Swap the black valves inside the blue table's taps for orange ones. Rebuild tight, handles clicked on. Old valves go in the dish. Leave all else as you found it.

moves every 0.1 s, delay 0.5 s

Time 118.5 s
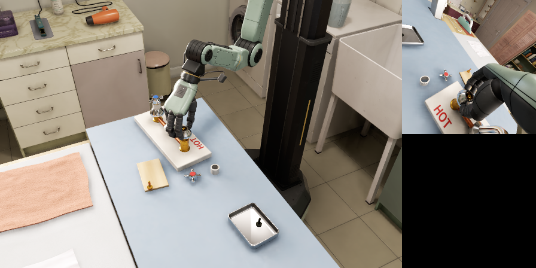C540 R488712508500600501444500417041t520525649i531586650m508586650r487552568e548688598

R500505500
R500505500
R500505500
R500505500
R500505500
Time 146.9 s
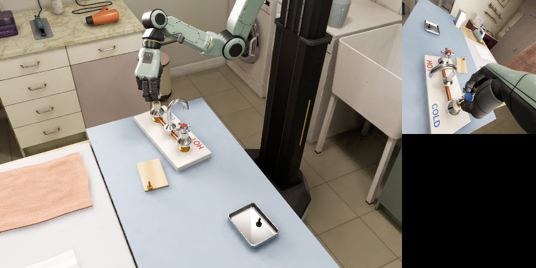C540 R459702545500600500476500403019t520535648i531573650m508573649r486552567e530685607

R482527466499515501500i499493498m500495498
R485535473499515502500t502515496
R489540479499514502500
R494541487499514501500
R497537494499514501500t502514496
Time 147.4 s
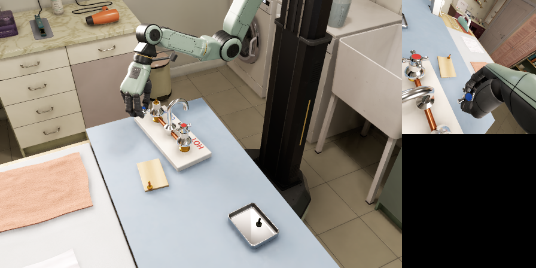C540 R447711523501600501449501414020t520534648i530574650m507574649r486552567e525680597

R500527499500511501500
R501516500500506501500
R500508500500503501500
hold
hold
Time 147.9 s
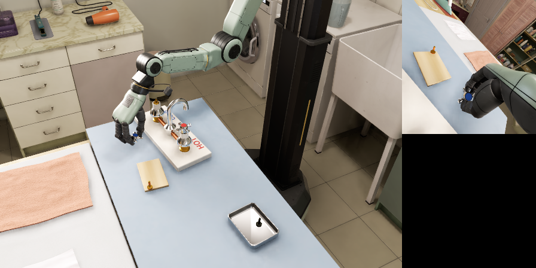C540 R443731514501600500428501430021t520534648i531574650m508574649r486552567e527679592

hold
Rt501507498i499496499m500497499
R500501500t500499500i500499500m500499500
Ri500501500m500501500
hold
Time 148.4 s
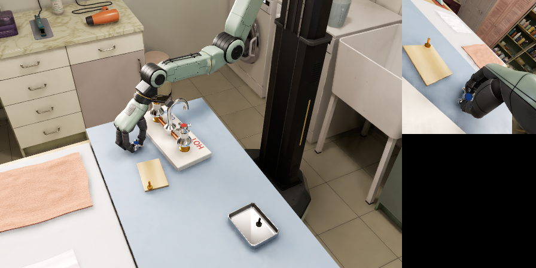C540 R443734514500600500425500434021t520534648i531574650m508574649r486552567e528680592

Rt500501500i500502500m500502500
Rt500499500i500502500
Rt500496500i500506500m500506500r500500501
R500499500t500491500i500513500m500512500r500498505
R500492500t500487500i499518500m500513500r501496508
R500482501t500491500i500512500r501497508
R501469502500501500500t499498500i500503500m500503500r500499506
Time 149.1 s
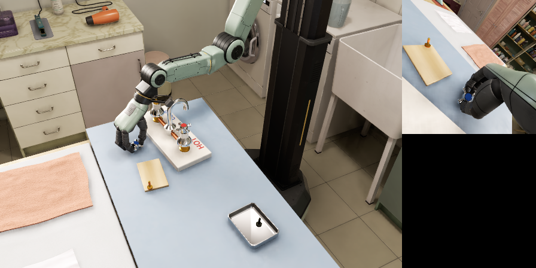C540 R443735514500600500425500434025t520532649i531575650m508576650r486552567e528680592

R503460505i500498500r500500505
R507458512500502500500
R510460520500503500500t500501500
R514467528t500501500
R518475534501502499500
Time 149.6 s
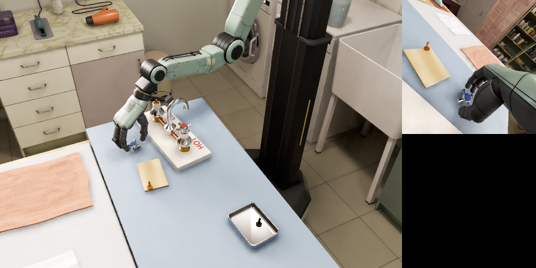C540 R443727515500600500425500434052t520520649i531592650m508590650r487549576e528680592

R521483538501503499500
R521487540
R522491540501502499500
R520495537501503499500
R515500528
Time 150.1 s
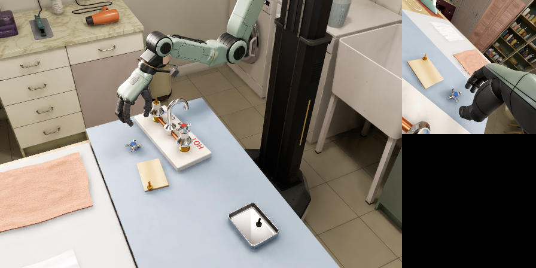C540 R449707527499600500422499437049t519522649i531590650m508590650r487549579e533683598

R509504518501502499500
R504504508
hold
hold
hold
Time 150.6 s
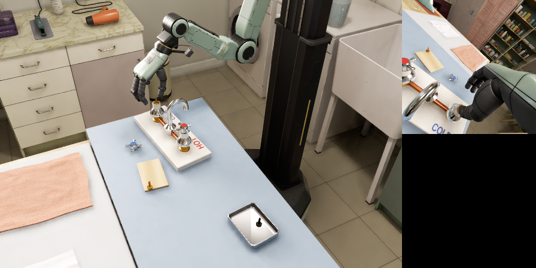C540 R460703548499600499419499441049t519522649i531590650m508590650r487549579e543689609

R501509500t500501500i500499500m500499500
R501519500t500505500i500495500m500495500
R501520500
R500516500t500504500i500495500m500495500
R500511500t500504500i500495500m500495500
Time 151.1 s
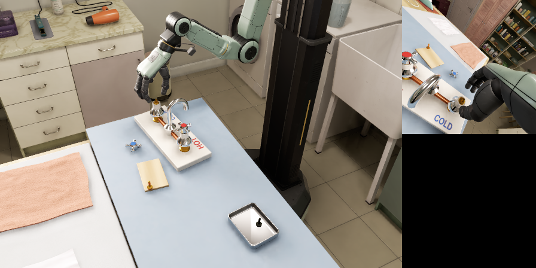C540 R461704549500600500419500442049t519522649i531590650m508590650r487549579e545690610

R500508501t500504500i500495500m500495500
R500504500t500504500i500495500m500495500
Rt500504500i500495500m500495500
R500500500t500504500i500495500m500495500
Rt500504500i500495500m500495500
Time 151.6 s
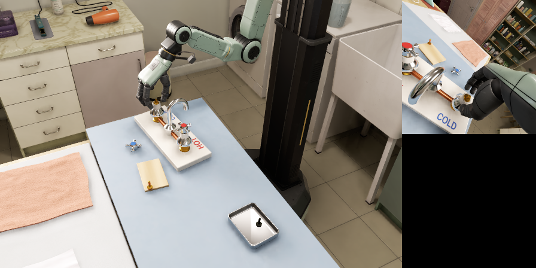C540 R461713549500600500419500442035t520528649i531583650m508582650r487549579e548691612

Rt500505500i500495500m500495500
Rt499500500i500495500m500501500
Rt500506498i500498499m500498498
Rt501512496i499496498m500495497r500500497
Rt501515496i499496498m499493497r500500496
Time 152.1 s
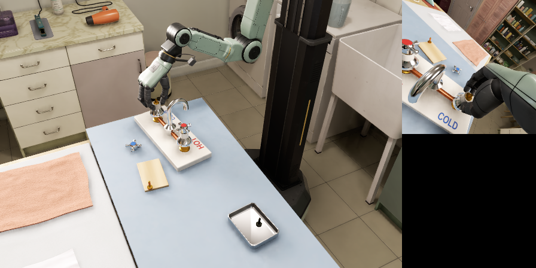C540 R461713549500600500419500442024t520533649i531576650m508576650r487549579e549691612

R500499500t501511498m499495499
R500492500r500500497
R500483500m500494498r500500497
R500478500r500500497
R498477499r500501497
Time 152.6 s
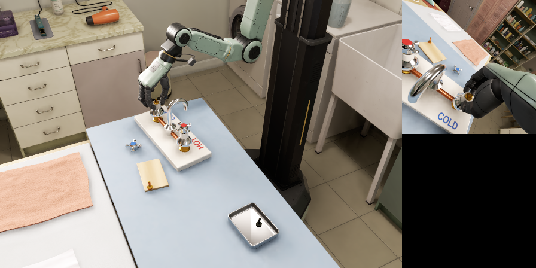C540 R461713549500600500419500442021t520535648i531575650m508576649r487549576e549691612

R484484495500496500500t500511497i499495498r500501497
R469494491500491500500r500501497
R459504488500490499500t500513496i499494498m500493497r500501497
R454512487500489500500t500514496i499493498
R454519487500489501500r500501498
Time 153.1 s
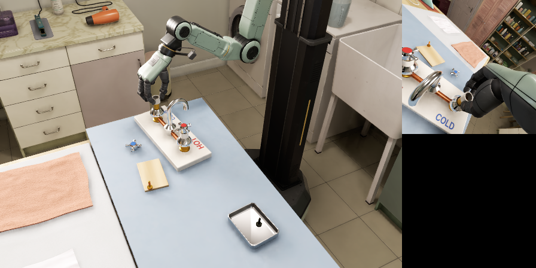C540 R461704548500600500419500442021t520535649i531575650m508575650r487549572e545690610

R458525488499489501500r500501499
R466533490499489501500
R473540492499489501500
R483542495499489501500
R492540498499490501500
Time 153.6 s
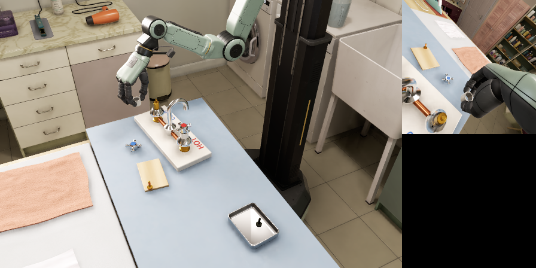C540 R439708542501600501431501427021t520535648i531575649m508575649r487551568e527682603

R498530499500493501500
R500518500500495501500
R501509500
hold
hold
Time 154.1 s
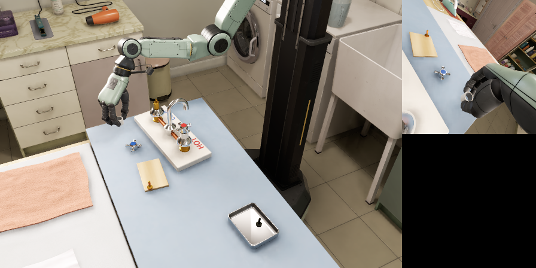C540 R426728538501600500448501414021t520535648i531575649m508575649r487551568e515676601

hold
Rt500510497i499495499m500494498
R500501500t500503499i500498499m500498499
Rt500499500i500501500m500501500
hold
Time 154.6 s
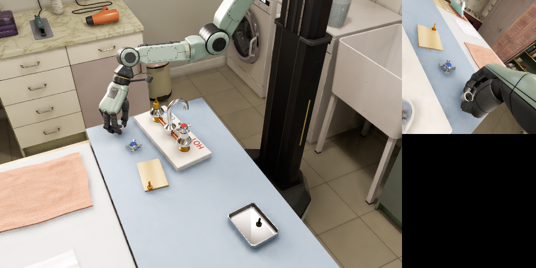C540 R426733538500600500452500412021t520535648i531575649m508575649r487551568e515676601

Ri500501500m500501500
Rt500499500i500501500m500501500
Rt500497500i500503500m500503500
R500498500t500493500i500508500m500509500r500499503
R500490500t500491500i500511500m500511500r500498507
R501479501t500489500i500512500m500512500r500497508
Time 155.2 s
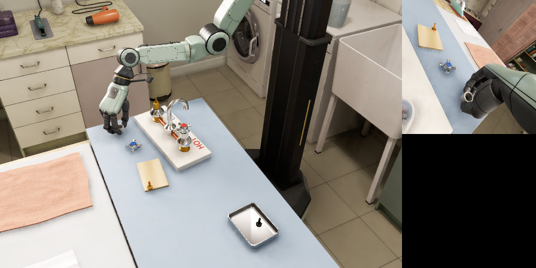C540 R426734538500600500452500412024t520533648i531576649m508577650r487551568e515676601

R504465502500505500500t500489500i500512500m500511500r500498507
R509455503500510500500t500489500i500511500m500511500r500499505
R519456505500511500500t500489500i500511500m500511500
R528463507500510500500i500508500r500500502
R536471510500511499500
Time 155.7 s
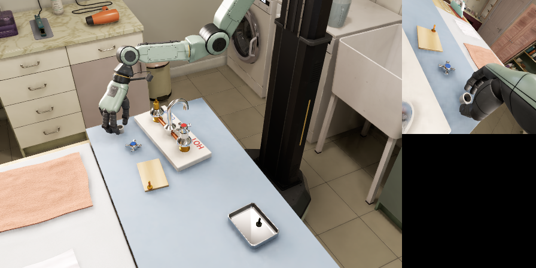C540 R426727538500600500451500413049t520522648i531589650m508590650r487548575e515676601

R543478513500512499500
R548484514501512499500
R547489513501511499500
R538496510501511499500
R526502507500512499500
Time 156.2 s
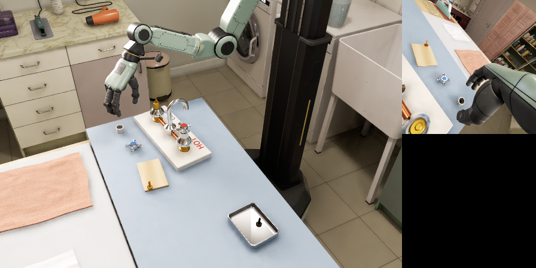C540 R438708542499600499436499424074t520510649i531602650m508603650r487548579e526682604

R513504504500508499500
hold
hold
hold
R500517500t500503500i500498500m500499500
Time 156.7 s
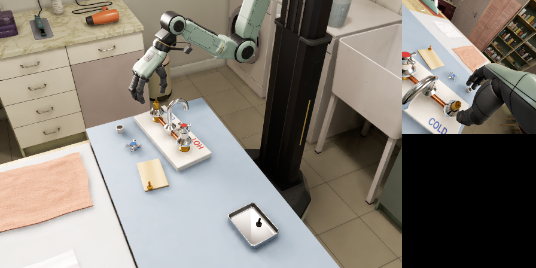C540 R460703548499600499420499440074t520509649i531603650m508603650r487548579e544689610

R501532500t500507500i500494500m500496500
R501535500m500495500
R500528500t499506500i500494500m500495500
R500521500t499504500i500495500m500495500
R500514500t500504500i500495500m500495500
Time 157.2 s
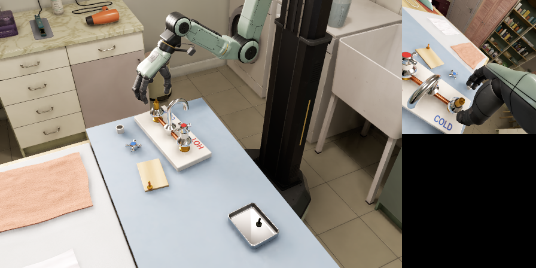C540 R461708548500600500419500442072t520511648i531602650m508602650r487548579e546690611

R500507500t500503500i500495500m500495500
Rt500503500i500495500m500495500
Rt500504500i500496500m500495500
Ri500496500m500495500
Rt500504500i500496500m500495500
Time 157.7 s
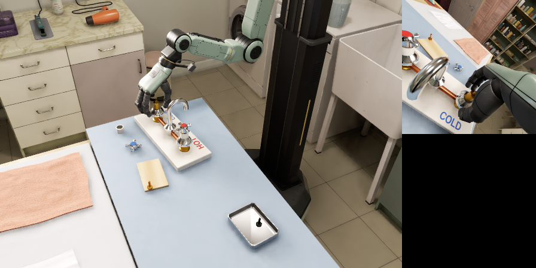C540 R461720548500600500419500442057t519518649i531593650m508595650r487548579e551691614

Rt500504500i500496500m500495500
Rt500499500i500499500m500501500
Rt500505499i499499500m500498499
Rt501511498i499497499m500495498r500500497
R501499501t501516497i499494499m500493498r500500496
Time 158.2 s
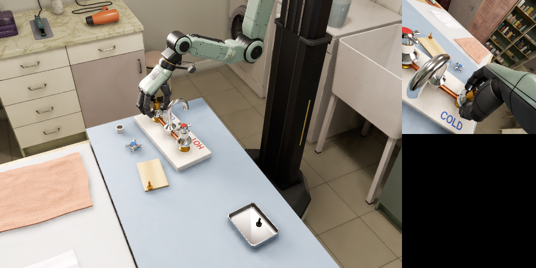C540 R461721548500600500419500442045t519523649i531586650m508587650r487548579e551691614

R500491500m500493498
R500482500t501514498i499493499m500492498r500500496
R500476500i499492499m500491498
R500473500r500500497
R500472500t500515498m500492498r500501497
R502474501
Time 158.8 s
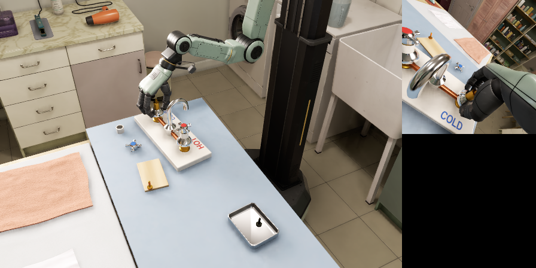C540 R461720549500600500419500442042t520525648i531586650m508587649r487548576e551691614

R512480508500495500500t500515497i499494499r500501497
R525489516500490500500
R536502524501488499500r500501498
R542514527501487499500
R542522527500486500500
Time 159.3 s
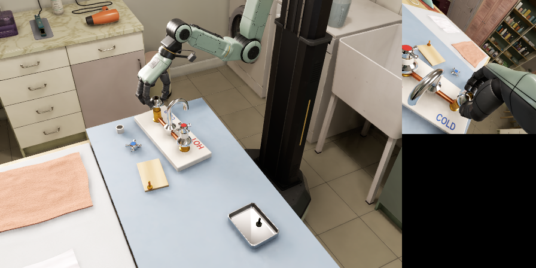C540 R461705549500600500419499442042t520524649i531585650m508586650r487549571e546690611

R539527525500486499500r500502499
R535533523500487499500
R530539519500487499500
R521542513501487499500
R512542508501488499500
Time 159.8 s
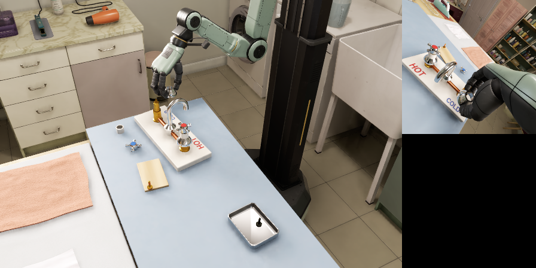C540 R478706560499600500432500427042t520525649i530585650m508586650r487550568e563693622

R505532504500491500500
R501519501500494500500
R500508500500497500500
hold
hold
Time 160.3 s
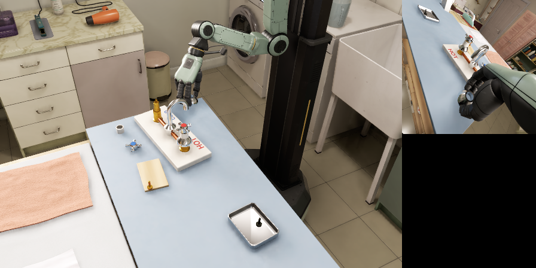C540 R494726570500600500453500412042t520525649i530585650m508586650r487552567e581692630

R501501500t500511498i500495499m500494499
Rt500504500i500498500m500498500
Rt500499500i500501500m500501500
R500501500
Ri500501500m500501500
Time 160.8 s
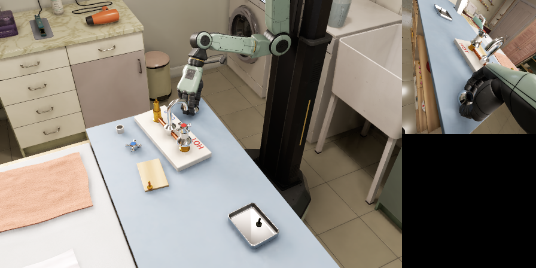C540 R494734570500600500460500408042t520525649i530585650m508586650r487552567e581692629

Rt500499500i500501500m500501500
Rt500497500i500504500m500503500
R500499500t500494500i500509500m500507500r500499503
R500491500t500492500i500513500m500510500r500499506
R499481500t500495500i500508500m500506500r500499506
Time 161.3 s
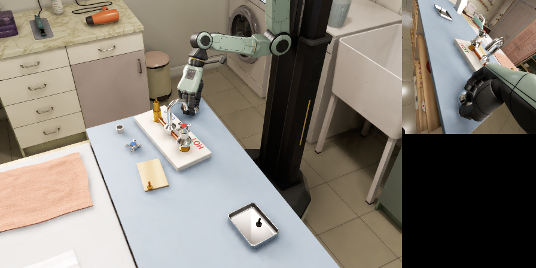C540 R495734570500600500460500408045t519523649i531586650m508587650r487552567e581692629

R497472499500505500500t500498500i500502500r500499507
R495466497500510500500r500499505
R489466492500513500500r500498505
R483469488500515500500
R478473485500516500500
R474477484500517500500
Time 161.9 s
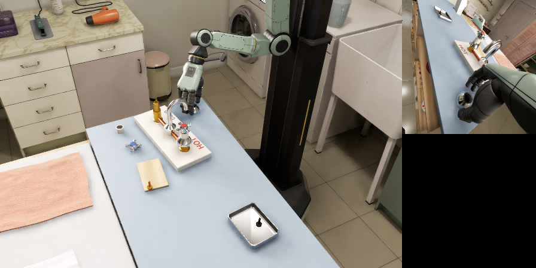C540 R494729570500600500459500409063t519515649i531598650m508597650r487551573e580692629

R472480483500517500500
R472482482500516500500
R471484481500516500500
R470486480500516500500
R470488480500516501500
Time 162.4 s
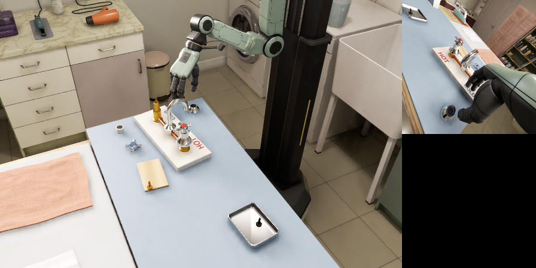C540 R486712565500600500435500424063t519515649i531597650m508597650r487548579e568693625

R471492481500516501500
R478500486500516501500
R487506492500515501500
R495506497500509501500
R499502499
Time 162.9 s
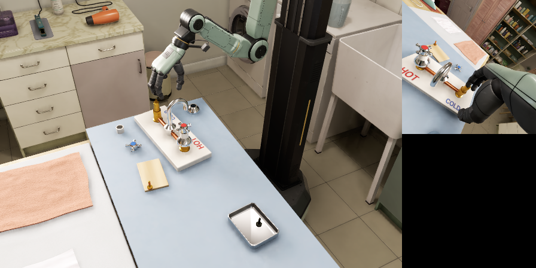C540 R469703554501600500415501448063t519515649i531597650m508597650r487548579e551691613

hold
hold
R500513500500500500500t500504500i500496500m500496500
R501525500t500507500i500493500m500493500
R502528501t500510500i500490500m500490500
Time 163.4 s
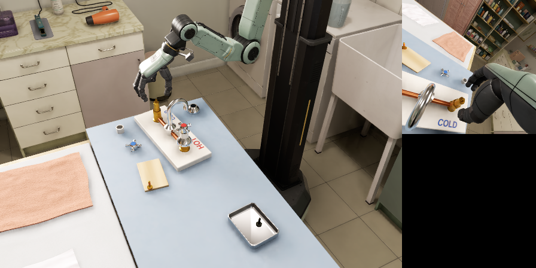C540 R461703549500600500405500470063t519515649i531597650m508597650r487548579e546690608

R501524501t500511500i500489500m500489500
R500520500t500510500i500489500m500489500
R500517500t500510500i500489500m500489500
R500513500t500509500i500494500m500494500
R500508500t500504500i500495500m500496500
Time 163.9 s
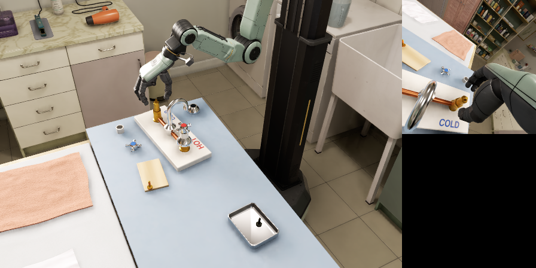C540 R461710549500600501405500470053t519520649i531592650m508592650r487548579e549691610

Rt500500499i500498499
Rt500506498i499495499m500495498r500500499
R500501500t501514496i499493498m500492497r500500496
Rt501518495i498490497m499490496
Rr500500496
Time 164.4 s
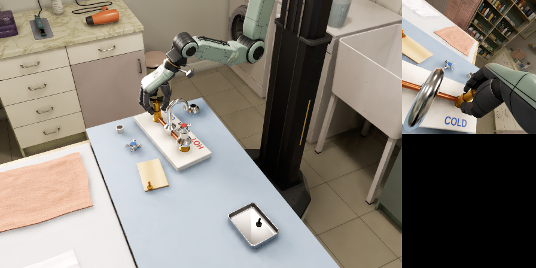C540 R461720549500600500405500470024t520534649i531577650m508577650r487548579e552691612

Rt501518495m499490496r500500497
Rr500500497
Rr500501497
Rr500501497
R500500501500498500500
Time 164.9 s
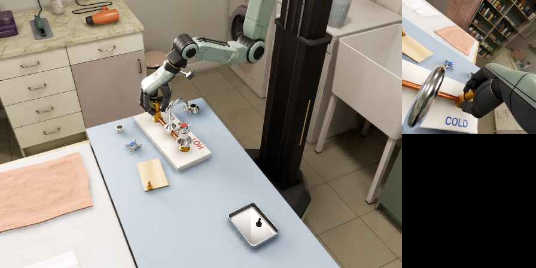C540 R461720549500600500405500470021t520535648i530575650m508576650r487548575e552691612

R500500501500486500500r500501497
R500500501500474500500
R500500501500469500500
R500500500500468499500t498517495r500502499
R499500500499467499500
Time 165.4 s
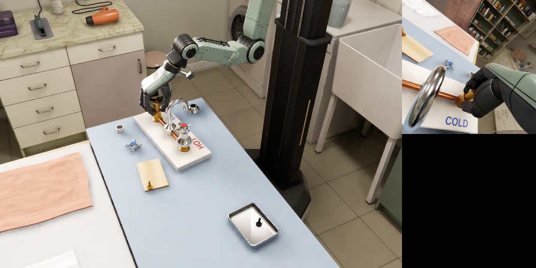C540 R461720548500600500405500469021t519535648i530575650m507576650r487549571e552691612

R499500500499468500500t496517495
R500500500500479500500
R499500500500492500500
hold
hold
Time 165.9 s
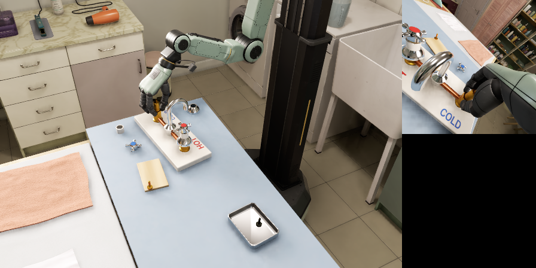C540 R461720549500600501432501427020t522536648i530575650m507575650r487551568e548691614

R499501500t499510497i500495499m500495498
Rt500502500i500499500m500499500
Rt500499500i500501500m500501500
hold
Ri499501500m500501500
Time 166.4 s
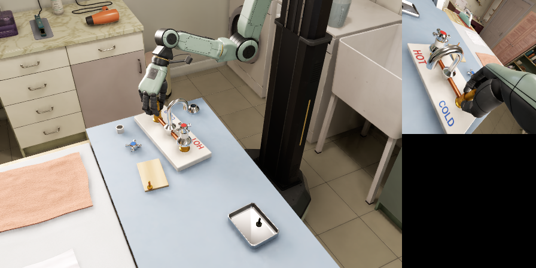C540 R461720549500600500453500412020t520536648i530574650m507575650r487552568e544690613

R500499501t500499500i500501500m500501500
R500490501t500497500i500504500m500504500
R500482500500503500500t500496500i500504500m500504500
R499486500500515500500t500498500
R500495500500528499500i500502500m500502500r500498505
R501500499500534500500t499501500m501501500r500499506
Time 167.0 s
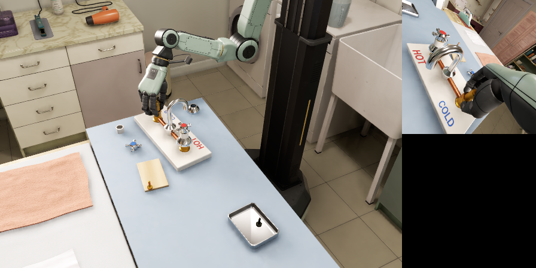C540 R461720549500600500453500412025t521533649i530577650m507577650r487552568e544690613

R501500499500534501500t499500500i500501500r500499506
R500500500500534501500r500499506
R499500500500534500500r500498505
R500500499500534500500r500498504
R495500498501524500500
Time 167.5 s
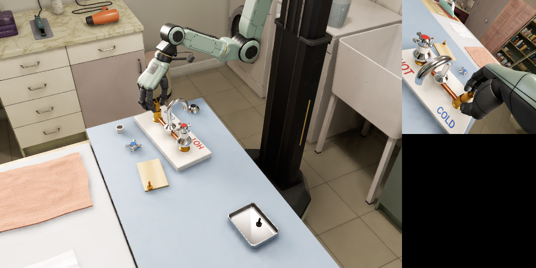C540 R461715549501600500424500434032t520530649i531581650m507582650r487550572e548691613

R488500498501510500500r500500501
R487500501r500500501
R492499505
R494500506t499506499
R492500506t499509499
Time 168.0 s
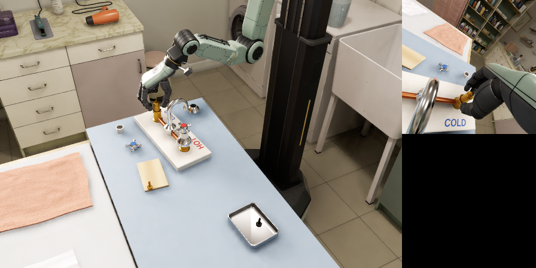C540 R460715549500600499401500488032t520530649i530581650m508582650r487548579e550690609

R498500511t499511499
R509500519t500513499
R521500515t501510499
R528500503t501500500
R520500493t500496500
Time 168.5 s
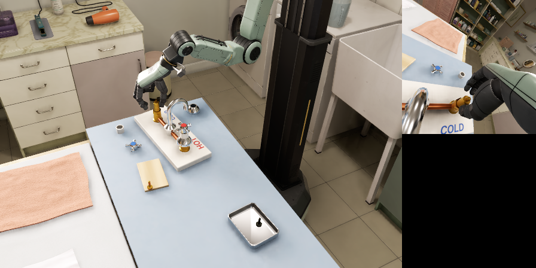C540 R456715551500600500400500490039t518524649i530581650m508582650r487548580e547690608

R504500490
R498501486
R501501481i501495499
R504501480i501494499
R504500481i501492499
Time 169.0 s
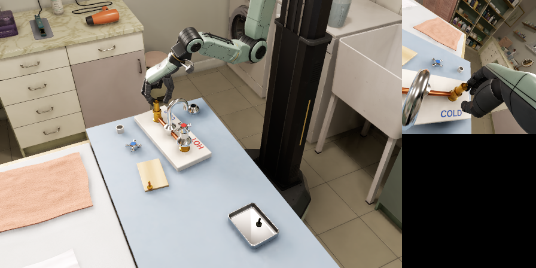C540 R465715555500600500400500491031t520533648i530585651m508582650r487548580e555692614

R504499484i500493499
R507500487i500499500m501493498
R500501489500500500500i500502500m500491497
R487501488m500489497
R477499496i500502500
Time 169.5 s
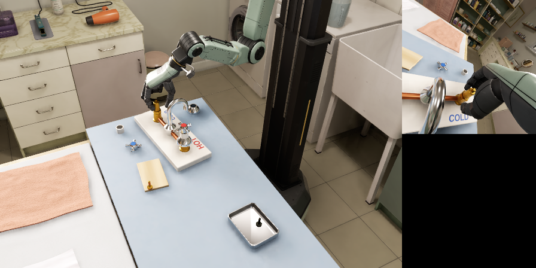C540 R465715547500600500400500491035t519531648i531581650m508588651r487548580e552691609

R473499510m500500501
R481500516m500503501
R496500512
R504500509
R504500510t494502500
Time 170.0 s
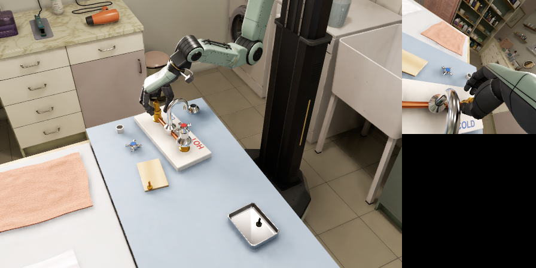C540 R461715542500600500400500490030t519531648i531581650m509579649r487548580e547689605

R500500511t493502500
R496501511t492503499
R493501510t492506498
R492500507t493509498
R499500510t498511498
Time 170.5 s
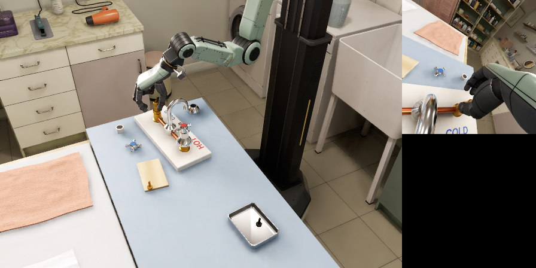C540 R457715547500600500400500491035t524528649i531582650m509582650r487548580e547690607

R511500518t501510499
R522500515t503503500
R528499502t504498501
R520499493t504496501
R503500490
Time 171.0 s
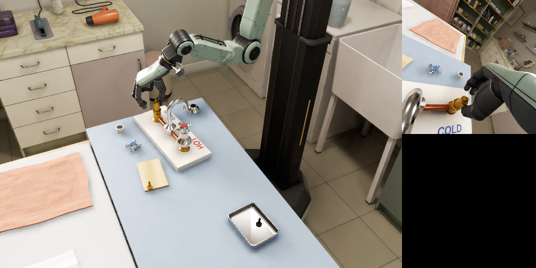C540 R456715553500600500400500491030t515532648i531582650m509582650r487548580e548690609

R497501486t501498500
R501501482i500495499
R504501480i500493499
R504501481i500492499
R505500484i500493499
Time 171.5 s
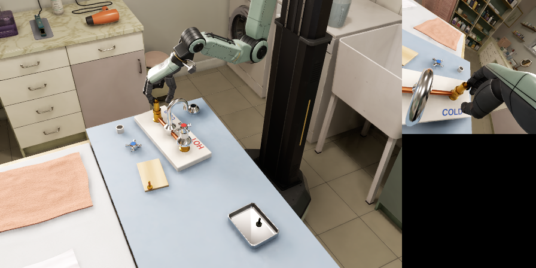C540 R464714555499600500400499491033t519531649i530586650m509582650r487548580e554692613

R508501488i500499500m500494499
R500501489i500502500m500491498
R487501487m499489497
R483499499i500502500m499492497
R490499521m500499500
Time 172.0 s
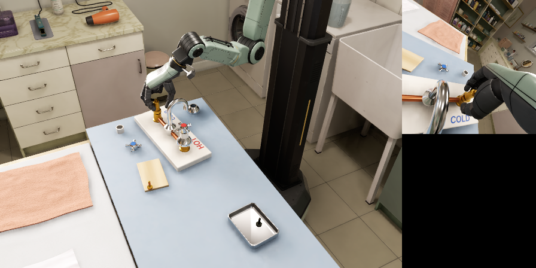C540 R465714546499600500400499491034t519531648i531579649m509589651r487548580e551691608

R497500525m500503501
R501499513
R501499502
hold
hold
